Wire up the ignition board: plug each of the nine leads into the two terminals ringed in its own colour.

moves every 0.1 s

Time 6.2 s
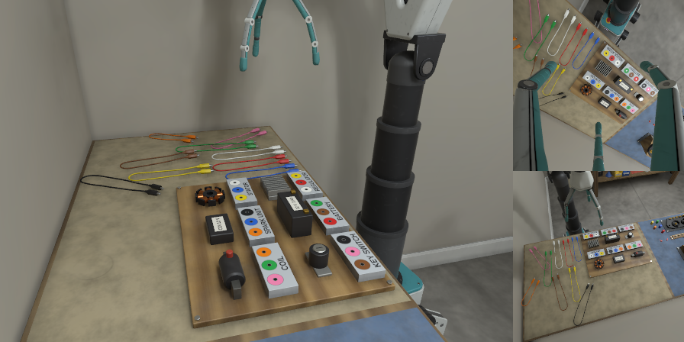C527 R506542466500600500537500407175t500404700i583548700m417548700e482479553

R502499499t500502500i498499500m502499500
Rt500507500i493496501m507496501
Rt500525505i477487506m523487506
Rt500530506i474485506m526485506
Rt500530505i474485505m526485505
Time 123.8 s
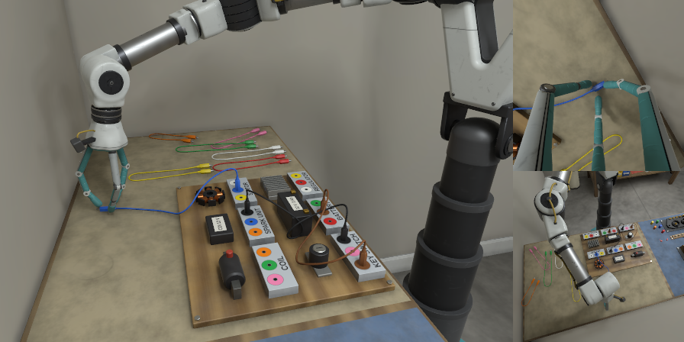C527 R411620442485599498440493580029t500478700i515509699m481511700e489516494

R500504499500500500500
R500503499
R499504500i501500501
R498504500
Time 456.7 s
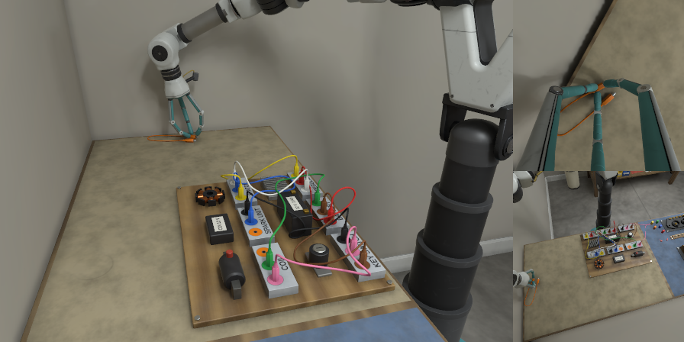C527 R443619557519597516526511404013t500492699i518508700m489504700e511508538

R500481500t500497500m501499500
hold
hold
R502496499
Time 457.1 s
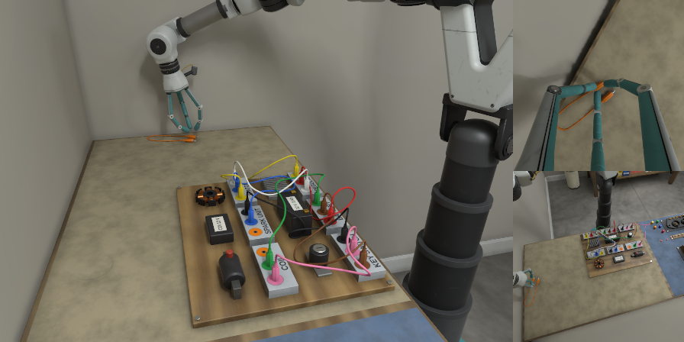C527 R442615557519597516526511404015t500489699i518508700m490503700e511507539

R502497499
hold
Ri496500500
hold
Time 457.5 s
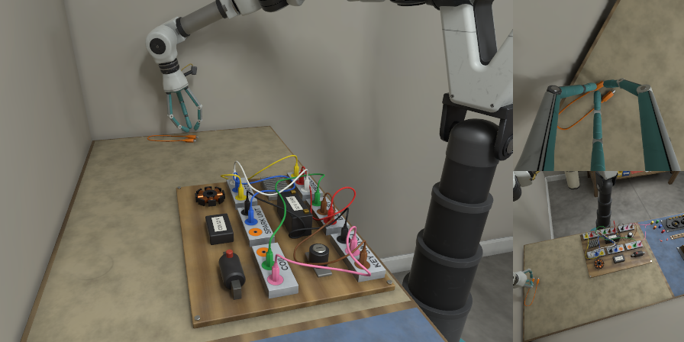C527 R442615557519597516526511404013t500489699i516508700m490503700e511507538

Ri496499500
Ri496498500
Ri496498500
hold
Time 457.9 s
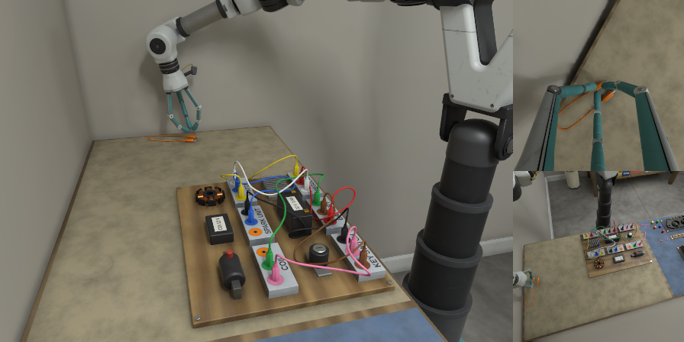C527 R442615557519597516526511404010t500489699i511506700m490503700e511507538

Ri498499500
hold
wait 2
R501493500t500504500i496497500m507499499
R499488500e493499493
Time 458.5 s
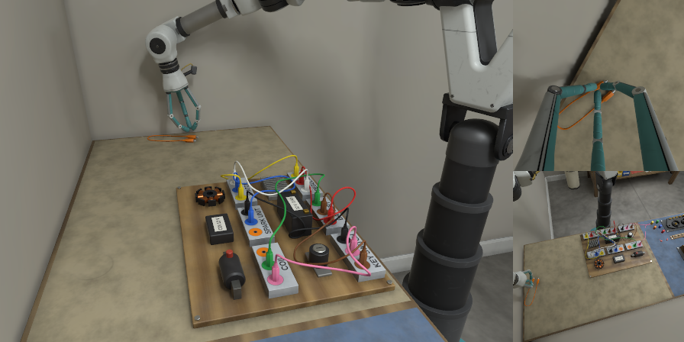C527 R442614557519597516526511404004t500491699i508504700m493502700e511507538

R496483501t500504500i495497500m506499500
R495482501t500505500i495498500m503499500
R497485500
Rt500502499i496498498m504498498
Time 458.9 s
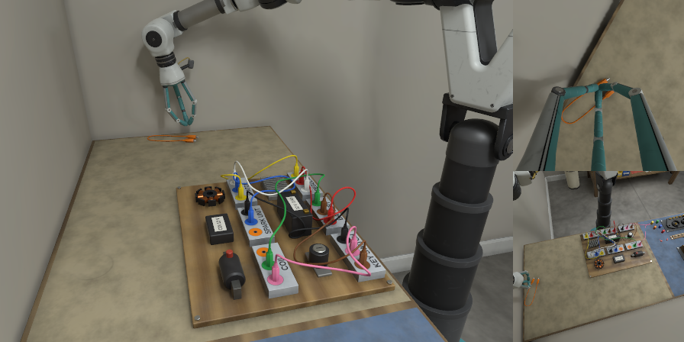C527 R440609558519597516526511404000t500494700i505503701m495503700e510505538

Rt500505498i492495497m509495497
hold
Ri492496497
Rm508496497
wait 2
Rt500496499i504503499m496503499
hold
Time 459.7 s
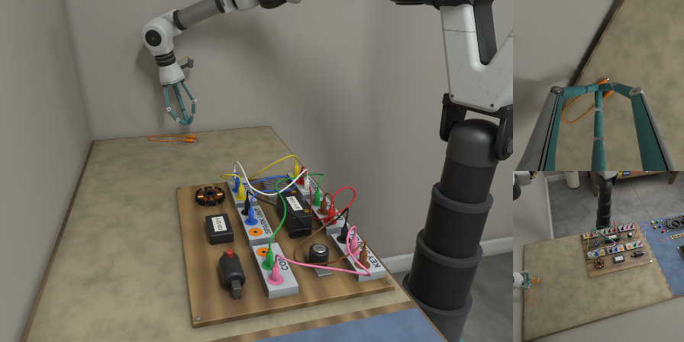C527 R440609558519597516526511404001t500492699i506504700m494503700e510505538

Rt500495499i504503499m496503499
Rt500493500i506503500m495503499
Rt500492501i507504501m494503500
Rt500492501i506503500m493504500
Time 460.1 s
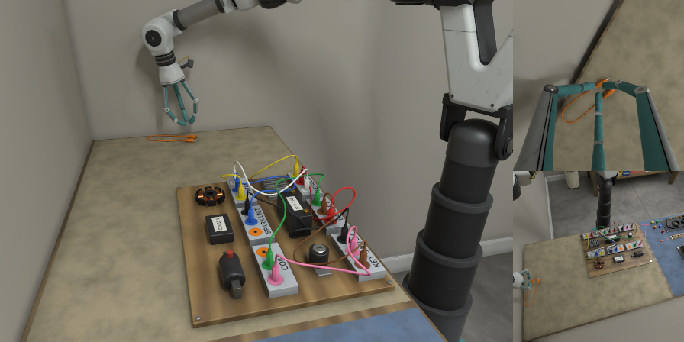C527 R440609558519597516526511404018t500483699i514508700m488507699e510505537

Rt500493501m492504501
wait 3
Rm499501500
hold
hold
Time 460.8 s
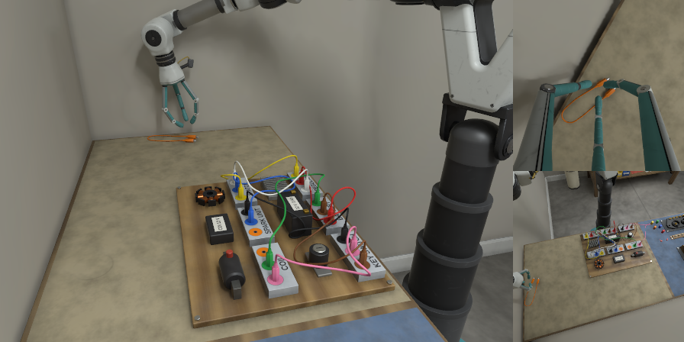C527 R440609558519597516526511404029t500478700i516509699m481511700e510505537

R506503498
R509508497
R510508497
hold
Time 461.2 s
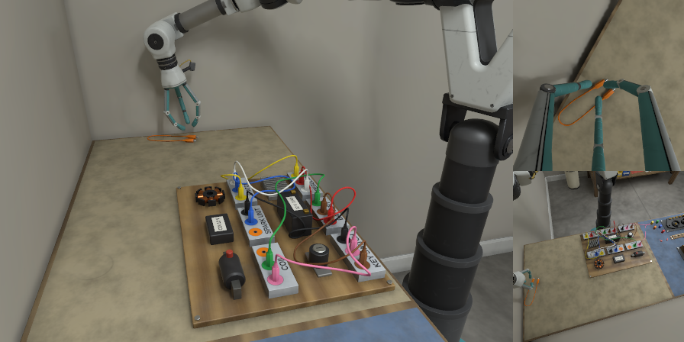C527 R441611557519597516526511404029t500478700i516509699m481511700e511505538

hold
hold
hold
R504507500500498500500
R505516501500496500500
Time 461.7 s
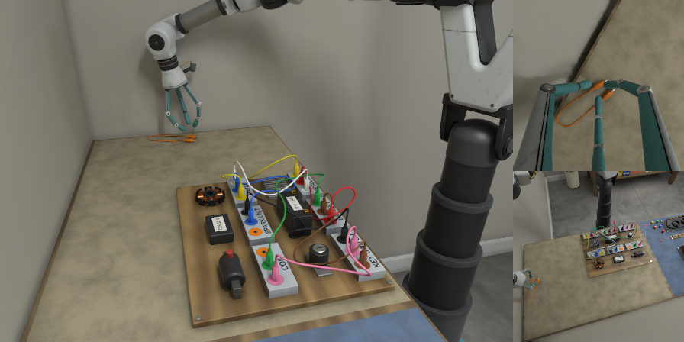C527 R441612557519597516526511404029t500478700i516509699m481511700e511506539

R505520501500496500500
R504519500499497500500
R503513499
R503508499
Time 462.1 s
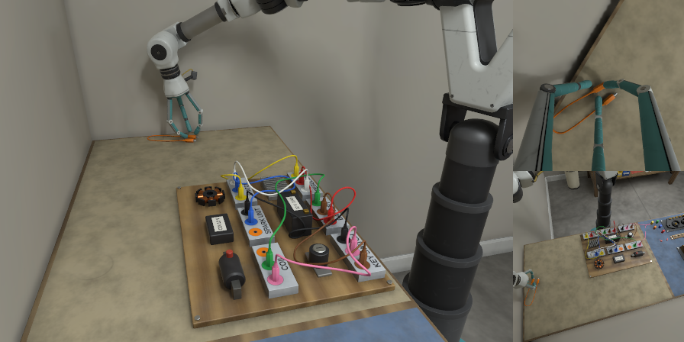C527 R442619558519597516530510405029t500478700i516509699m481511700e510508537

R504504499
R505501498
R506501498i499500501
R507502498i498501501
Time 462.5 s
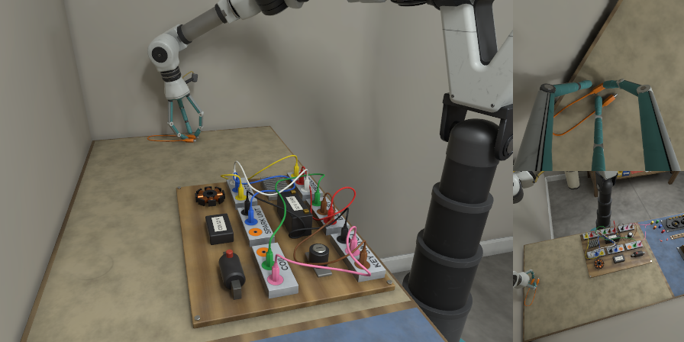C527 R443621557519597516530510405028t500478700i515508699m481511699e510509537

Ri497501501
Ri498501501m500502501
Rm500503501
Rm500504502
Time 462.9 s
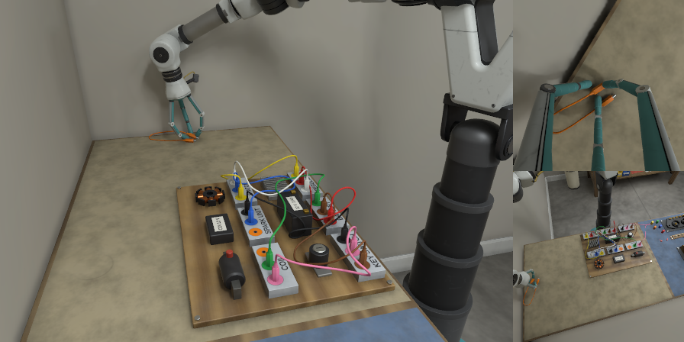C527 R443621557519597516530510405027t500478700i515507699m482510699e510509537

Rm499505502
Rm499506501
Rt500503501m500504501
Rm500503501
Rt500504500m499501501
Rt500506499
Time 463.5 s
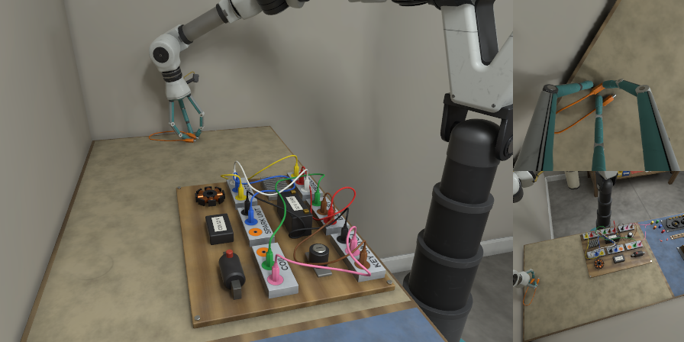C527 R443621557519597516530510405025t500481701i515507699m483511699e510509537

Rt500506499i499502500m498502501
Rt500505499
Rt500505499
Rt500505500m498501501
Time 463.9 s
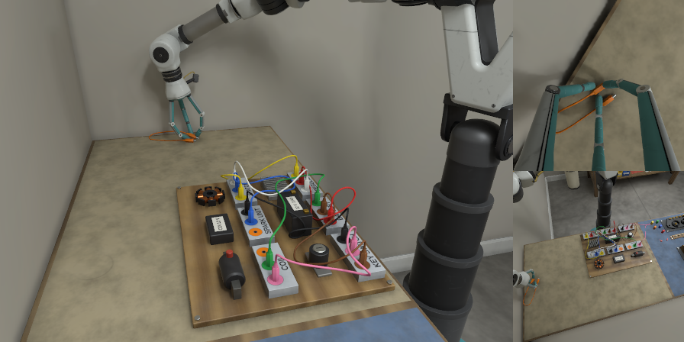C527 R443621557519597516530510405021t500486700i515508699m483511699e510509537

Rt500504500
Rt500504500i500502501
Rm497501501
Rt500504499
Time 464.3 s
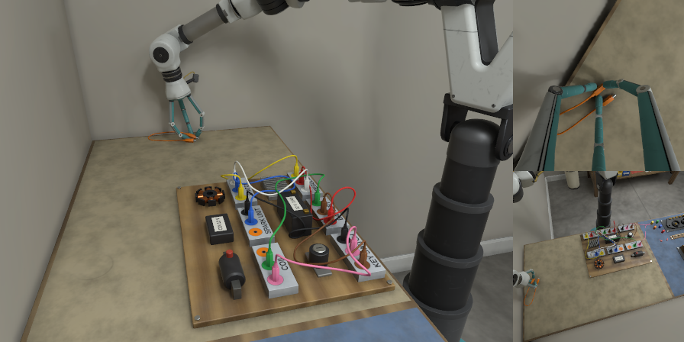C527 R443621557519597516530510405019t500490700i515508699m483511699e510509537

Rt500503498
hold
hold
R503499500t500495501m498501501
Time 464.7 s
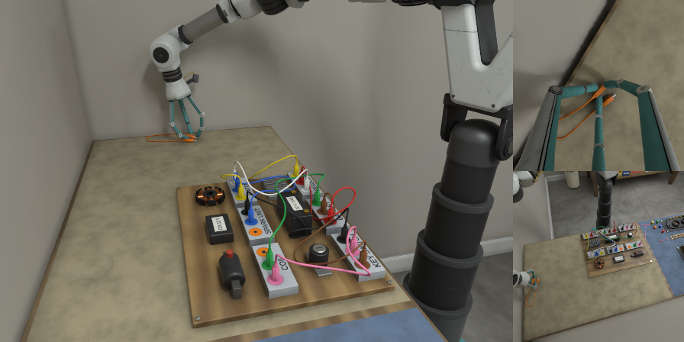C527 R443621557519597516530510405018t500492698i516509700m483511699e510509537

R503497501t500493502
Rt500495502i498500500
R503497500t500500501m498501501
Rt500503500i499501500
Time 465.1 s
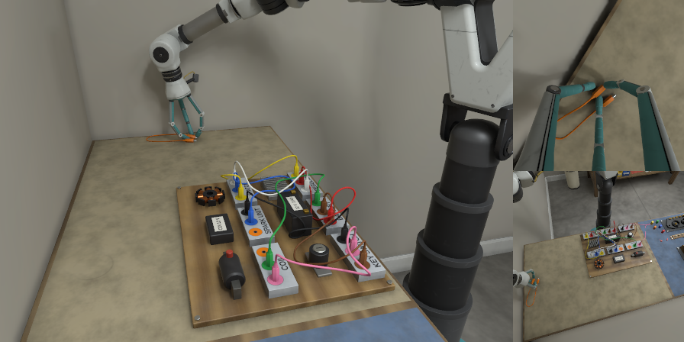C527 R443621557519597516530510405022t500486700i515510700m483512699e511509538

R503497499t500503499
hold
hold
Rm503497500
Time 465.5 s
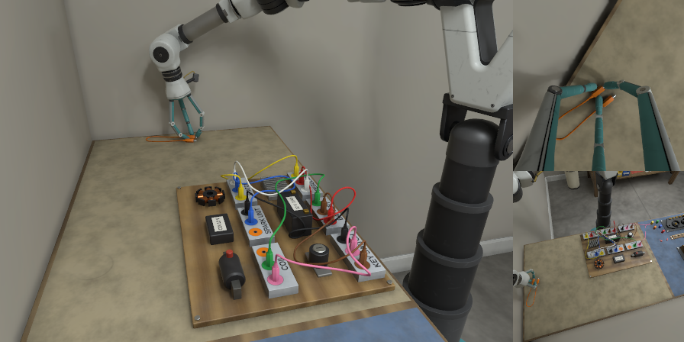C527 R443620557519597516530510405021t500489699i515511700m482512700e511509538

Rm503497501
hold
R503498499m504497500
Rm505497499
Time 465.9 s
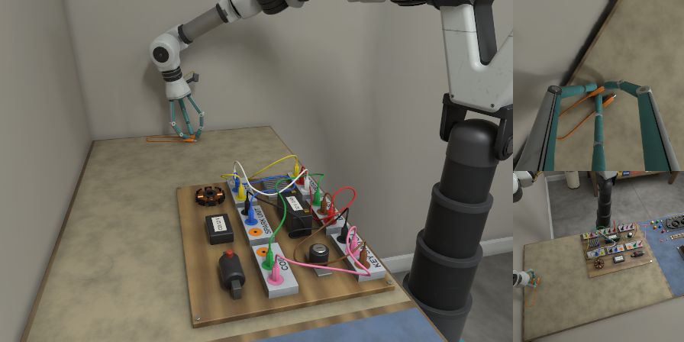C527 R443620557519597516530510405018t500489699i515511700m485509701e511508538

Rm506496499
hold
Ri499500500m504498499
Rm504497499
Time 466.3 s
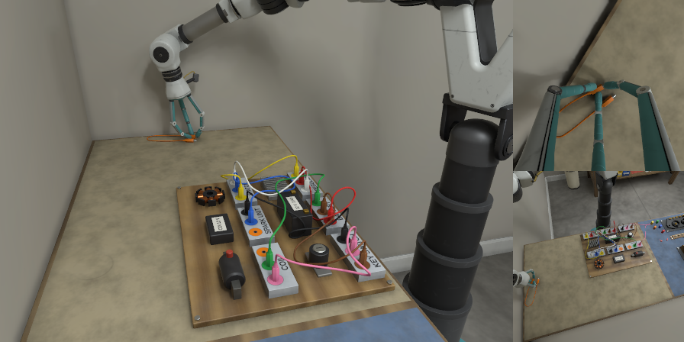C527 R443621557519597516530510405015t500489700i515511700m489506700e511508538

Ri499501500m505497498
Rm505496498
hold
Rm502498499
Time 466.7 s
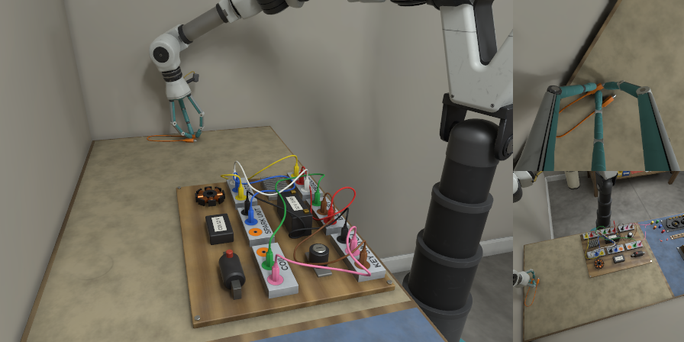C527 R443621557519597516530510405013t500488700i514512700m492505699e511508538

Rt500502499m500499499
R503495499t500503499m498500500
R503491499
R502486499
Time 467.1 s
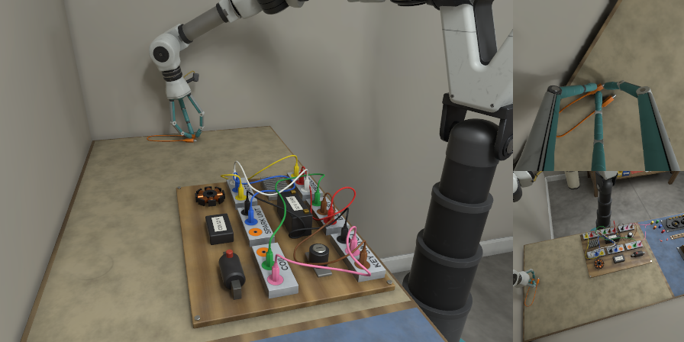C527 R443620557519597516530510405013t500490699i514512700m491505699e511508538

R500481500t500499501m500500501
R499481500t500497501
Rt500498501
hold
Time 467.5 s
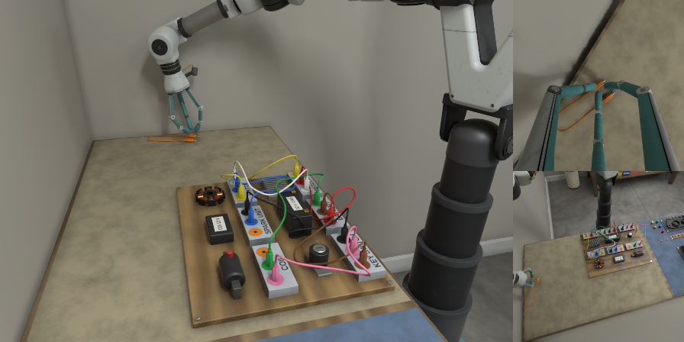C527 R443615557519597516530510405014t500488700i514512700m490505700e512506539

Rt500501500
R502497499
hold
Ri497495500
hold
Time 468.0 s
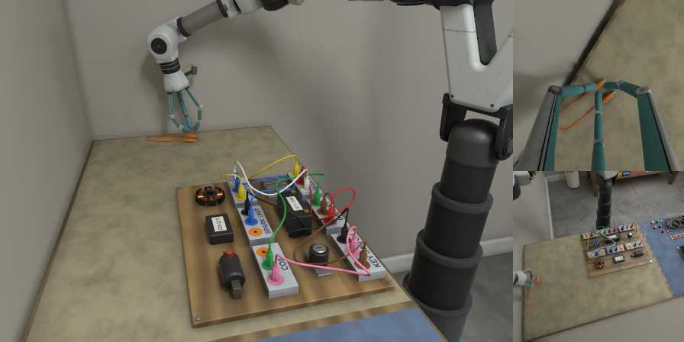C527 R442615557519597516530510405013t500489700i513511700m490505700e512506539

Ri497495500
Ri498497499
hold
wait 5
R501493500t500506499i496498500m505497499
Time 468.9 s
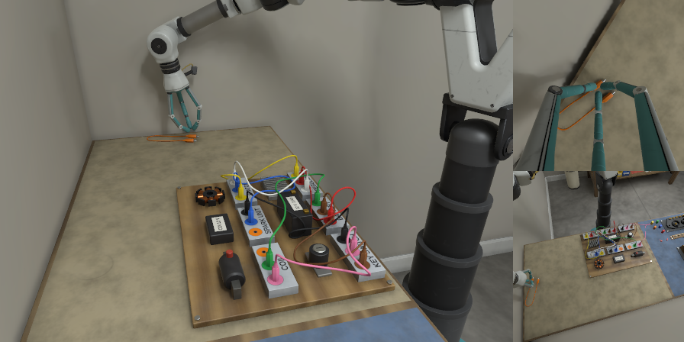C527 R442615557519597516530510405009t500489700i510505699m491505700e512506539

R499488500
R496483500t500506500m505497500
R496482500t500504500i496498500m504498500
R497486500i496498500
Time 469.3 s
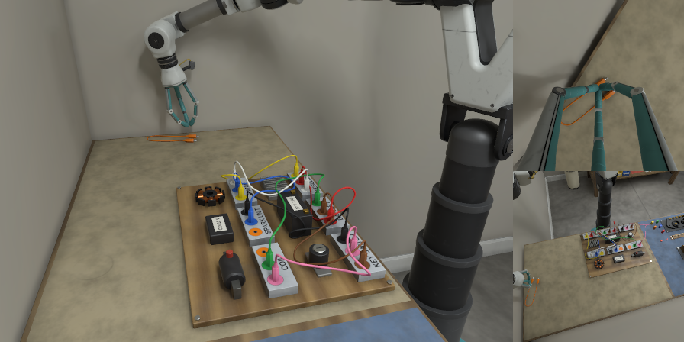C527 R441611558519597516530510405000t500495700i507504700m495503700e511506539

Ri496497500
Rt500506498i494497498m507495497
Rt500507498i494497497m508495497
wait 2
Rt500496499i505502499m495502499
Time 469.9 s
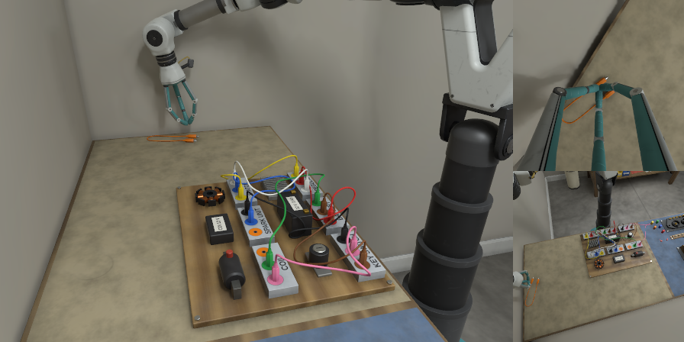C527 R440609558519597516530510405000t500496700i506504700m495504700e511505538

hold
Rt500496499i506503500m495502499
Rt500495500i507504501m494503500
Rt500494500m494503500
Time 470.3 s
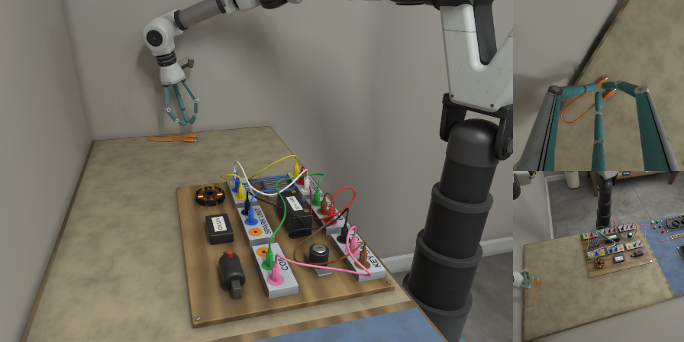C527 R440609558519597516530510405013t500490699i513508700m489507699e511505538

Rt500493500m493504500
R503497499t500493500m493504500
Rt500492500
hold
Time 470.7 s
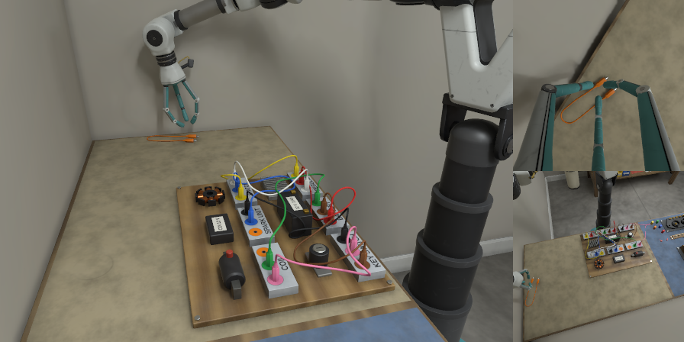C527 R440609558519597516530510405027t500480699i515509700m481511699e511505538

hold
hold
hold
R506503498501500500500
R510507496
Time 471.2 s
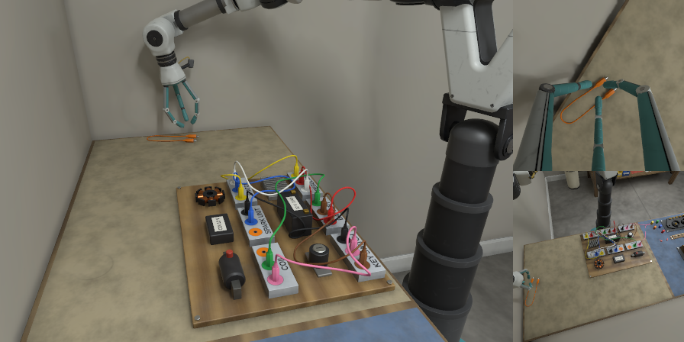C527 R440610558519597517530511405028t500478699i515509700m481511699e511505539

R510507497
hold
hold
hold
hold
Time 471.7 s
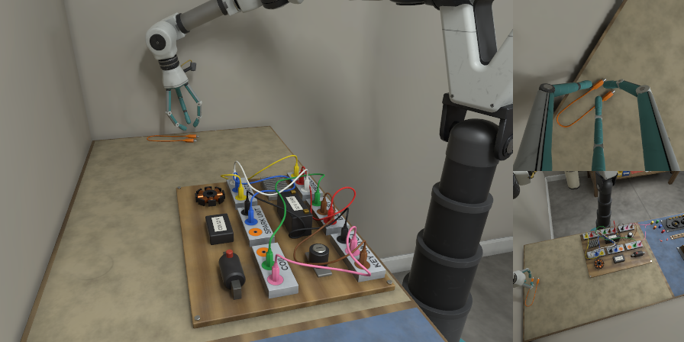C527 R442612558519597517530511405028t500478699i515509700m481511699e512505540

R502498492497498501500
R502498487493495501500
R501498483489492502500
R501498483487491502500
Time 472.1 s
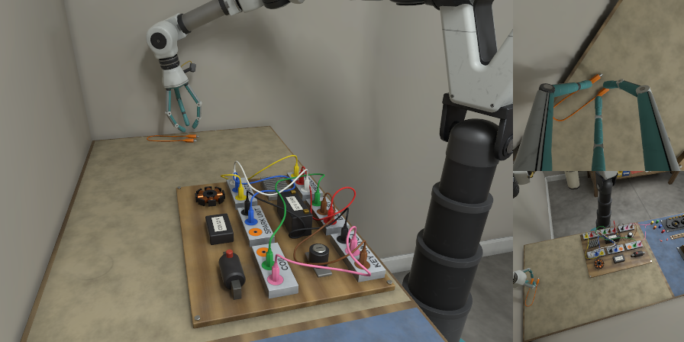C527 R441612553517598511535504407028t500478699i515509700m481511699e513505541

R501497485489492502500
R502498487492494501500
R502498491
hold
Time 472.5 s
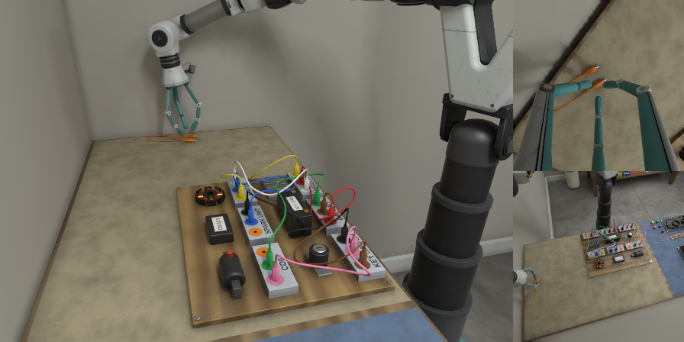C527 R441612549515599503541496409028t500478699i515509700m481511699e514506542

hold
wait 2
R503507499499500500500
R502515498
R502520499
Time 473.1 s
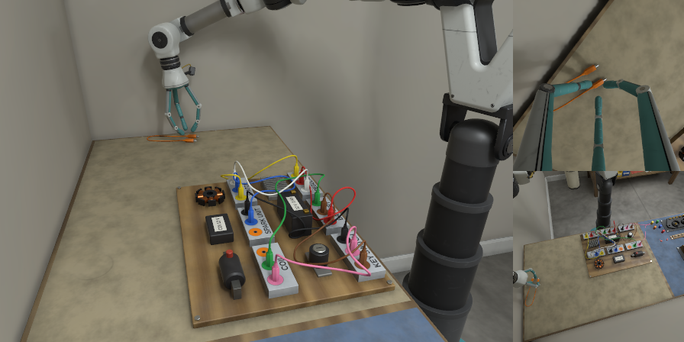C527 R441614549515599502541495409028t500478699i515509700m480511699e514507541

R502519499
R503514499
R503508499500500501500
R504504499
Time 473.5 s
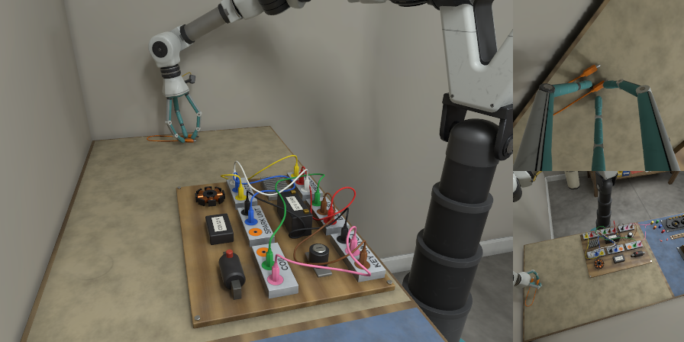C527 R441620549515599502541495409029t500478699i516509700m481511699e512509539

R506502499
R506502499
R506503499
R505503499
